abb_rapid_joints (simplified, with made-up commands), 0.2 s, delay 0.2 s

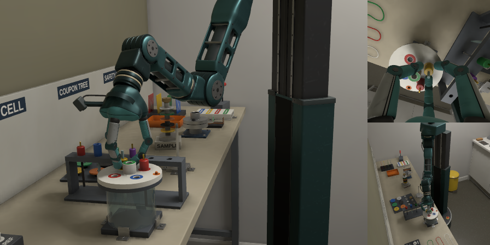R joints -38 27 97 10 -82 162, 476 319 140, 9 1 -100, -55 -83 -5, 27, tips 0 -22 152, 19 11 152, -19 11 152. Torso joints 760. Base. Camera 556 1211 423, -23 -95 -23, -97 25 -3
MoveAbsJ [-37.6,27.4,96.9,9.9,-82.0,162.0], v10, fine, tool0;
g_MoveTo 27.3;
Set_thumb [0.0,-21.7,152.5];
Set_index [18.8,10.9,152.3];
Set_middle [-19.5,11.2,151.8];
Set_torso [760.2];
Set_base [0.0,0.0,0.0];

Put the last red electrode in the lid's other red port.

MoveAbsJ [-37.0,30.2,99.9,10.4,-88.1,162.4], v150, fine, tool0;
g_MoveTo 53.7;
Set_thumb [0.0,-35.2,152.5];
Set_index [29.8,17.1,152.3];
Set_middle [-30.2,17.6,152.2];
Set_base [-0.1,0.0,0.0];
